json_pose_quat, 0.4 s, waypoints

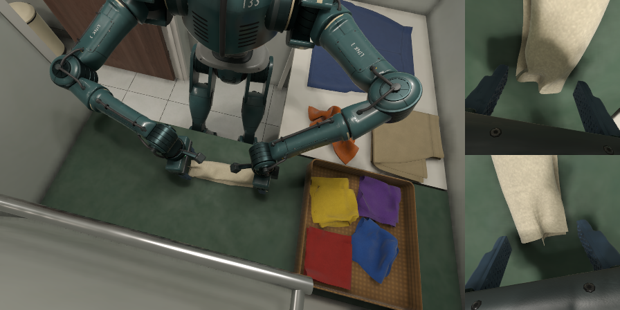R 431 -63 820, 0 21 -98, 100 3 0, 77. L 432 201 814, 1 22 -98, -100 7 1, 76. Base. Camera 638 89 1530, -36 -2 -93, -17 99 5
{"right": {"position": [0.431, -0.063, 0.820], "rotation": [0.074, -0.693, -0.713, -0.075], "gripper": 0.077}, "left": {"position": [0.432, 0.201, 0.814], "rotation": [0.077, -0.678, 0.727, 0.079], "gripper": 0.076}, "base": [0.000, 0.000, 0.000]}

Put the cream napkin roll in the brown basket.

{"right": {"position": [0.432, -0.058, 0.796], "rotation": [0.072, -0.691, -0.715, -0.078]}, "left": {"position": [0.433, 0.206, 0.794], "rotation": [0.077, -0.678, 0.727, 0.078]}}
